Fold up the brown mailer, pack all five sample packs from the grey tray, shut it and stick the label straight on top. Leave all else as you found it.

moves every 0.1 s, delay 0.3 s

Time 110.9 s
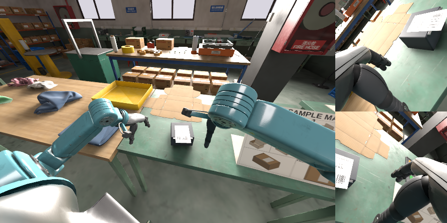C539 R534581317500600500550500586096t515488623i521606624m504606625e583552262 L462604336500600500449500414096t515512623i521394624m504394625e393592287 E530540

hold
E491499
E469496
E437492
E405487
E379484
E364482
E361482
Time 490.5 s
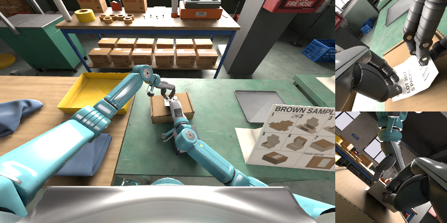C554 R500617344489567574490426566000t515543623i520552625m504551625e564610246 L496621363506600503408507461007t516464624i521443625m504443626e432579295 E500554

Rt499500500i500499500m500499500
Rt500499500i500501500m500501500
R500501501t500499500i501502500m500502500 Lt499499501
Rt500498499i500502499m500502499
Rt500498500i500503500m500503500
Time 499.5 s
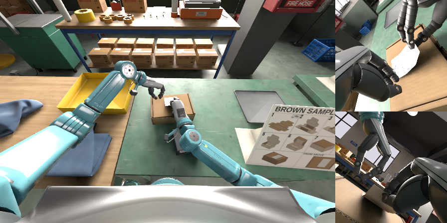C554 R501614342481564575493423564000t516540622i521549624m505550623e570609246 L481613356506600502407507464006t515464624i521443625m504442625e417582291 E500554

R500500499
hold
hold
R500500500
hold
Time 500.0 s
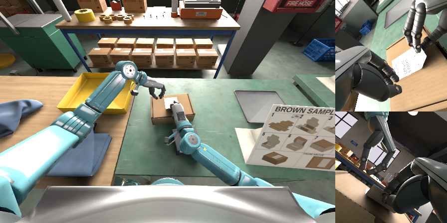C554 R501618341481564575493423564000t516540622i521549624m505550623e570610244 L482613357506600503407507464006t515464624i521443625m504442625e417582291 E500554

L500501499
hold
Rt503528486
hold
L502500501
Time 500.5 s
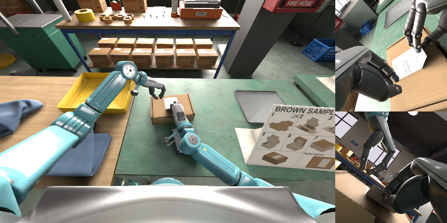C554 R501618341481564575493423564000t516540622i521549624m505550623e570610244 L482613356506600503407507464006t515464624i521443625m504442625e417582291 E500554

L516503504500501500500
L532507508
L539510509500501500500
L535511507
L522512503
L509512501
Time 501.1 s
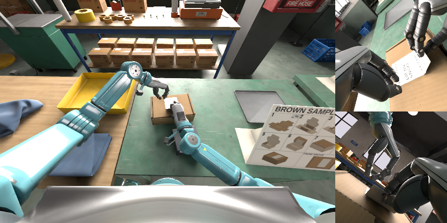C554 R501618341481564575493423564000t516540622i521549624m505550623e570610244 L489615358507600502407507465006t515464624i521443625m504442625e423581293 E500554

L502512500
L500509500
L499503498
L500498496
L501496487
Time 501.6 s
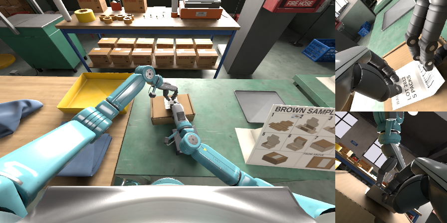C554 R501618341481564575493423564000t516540622i521549624m505550623e570610245 L499621360507600502407507465007t516464624i521443625m504442625e433580294 E500554

L502496479
L501501482
L500506491
L500510497
L500512499
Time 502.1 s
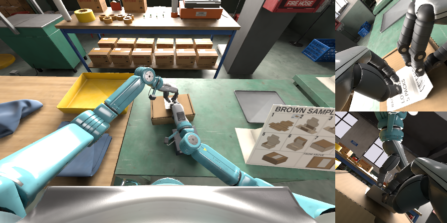C554 R501618341481564575493423564000t516540622i521549624m505550623e570610244 L499620355507600503407507465006t515464624i521443625m504442625e430583292 E500554

L500512499
hold
hold
Rt502515494i498488494m500494497 Lt499500501
Rt500501500i500499500m500499500
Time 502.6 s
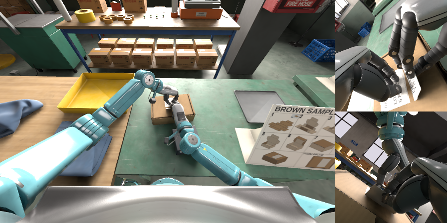C554 R501618341481564575493423564000t515540622i521549624m505550623e570610245 L500621353507600503407508465006t515464624i521443625m504442625e429585291 E500554

Rt500499500i501501500m500501500
Rt501499500i504502500m500502500
Rt501499499i501502499m500503499
Rt501499499i501503500m500503500
Rt501491500i500511501m500511501
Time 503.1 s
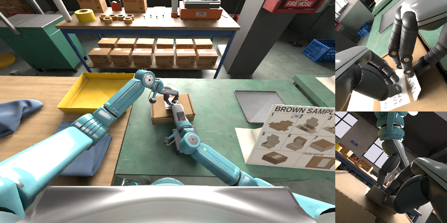C554 R501618341481564575493423564000t515538623i520550624m505550624e570610245 L500621353507600503407507465006t515463624i521443625m504442625e429585291 E500554

Rt501484501i500517502m500517502
Rt501476501i500521502m500517501 Lt500501500
Rt501478500i500515501m500514501
Rt501483499
Rt501485499
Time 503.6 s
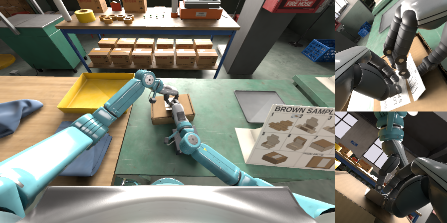C554 R501618341481563575493423563017t515529623i521561625m504562625e570610245 L500621353507600503407507465006t515463625i521443625m504442625e429585291 E500554

Ri500501500m500502500
hold
Rt501488501
hold
hold
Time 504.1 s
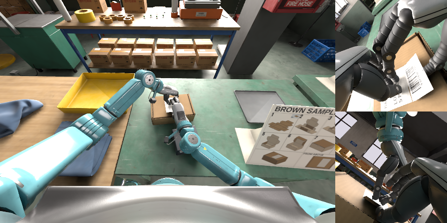C554 R501617342481563575493423563046t515515623i521576626m504576625e570610245 L500621353507600503407507465006t515464624i521443625m504442625e429585291 E500554

Rt501489501
Lt499501501
hold
hold
Rt500490500
hold
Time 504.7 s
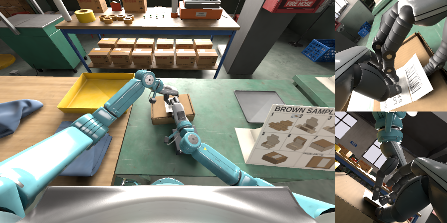C554 R501616341481563575493423563046t515515624i521576626m504576625e570610245 L500621353507600503407507465006t515464624i521443625m504442625e429585291 E500554

hold
R501501497
R501498492498500499500 Lt500502500
R500497488496502496500
R500496486493504492500t500495501
R501493487489503493500t500499501
R502490490485500495500t500509500
